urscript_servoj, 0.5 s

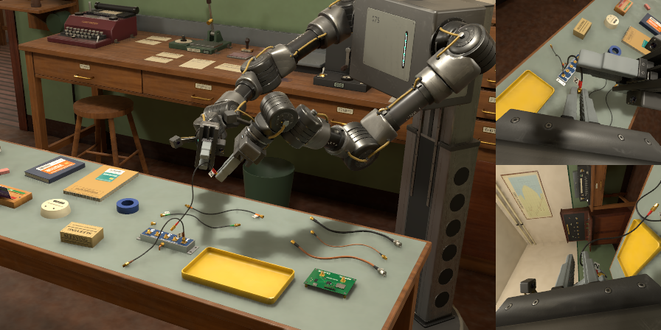R joints 66 -1 -82 40 4 23 148, 755 140 217, 46 89 0, 12 -7 -99, 16. L joints 41 -16 16 87 -11 -93 -25, 717 158 180, 56 -29 -78, -46 -89 0, 7. Torso joints 762. Camera 1331 1505 849, -42 -82 -40, -89 45 2
servoj([1.1437, -0.0185, -1.4269, 0.7036, 0.0669, 0.4099, 2.5840]) # right
rq_move(218) # right
servoj([0.7229, -0.2809, 0.2822, 1.5222, -0.1967, -1.6192, -0.4441]) # left
rq_move(238) # left
set_torso([0.762])

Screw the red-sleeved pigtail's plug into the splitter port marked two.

servoj([1.1310, 0.0941, -1.4529, 0.8953, 0.0941, 0.3226, 2.6008]) # right
rq_move(189) # right
servoj([0.7233, -0.2804, 0.2784, 1.5223, -0.1960, -1.6202, -0.4418]) # left
rq_move(244) # left
